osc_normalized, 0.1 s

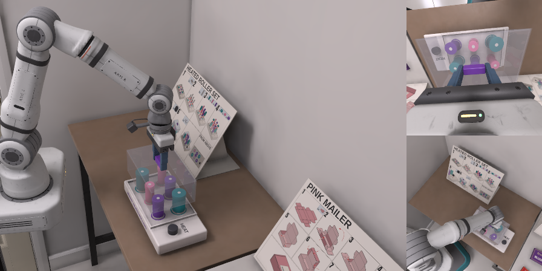R 487 -92 202, -1 0 -100, -26 97 0, 50. Base. Camera 349 -1252 1085, 19 81 -56, 98 -19 5

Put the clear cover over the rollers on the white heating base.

[0.000, 0.000, -0.051, 0.000, 0.000, 0.000, 0.28, 0.000, 0.000, 0.000]
